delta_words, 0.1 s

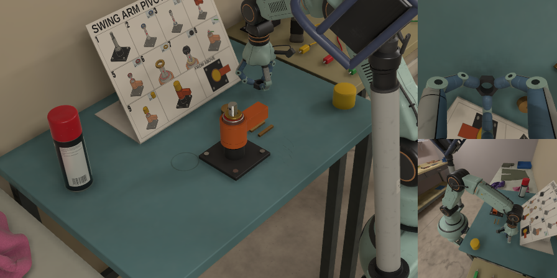R 95 1071 1567, 1 100 0, -64 1 -77, 28, tips 0 -23 132, 19 11 131, -19 11 131. Base. Camera 1104, -3 63 78, 100 5 0

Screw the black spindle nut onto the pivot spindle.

R left 8 up 32 near 30 ccw 8 close 15t500509496i487493492m513493492 B500500500
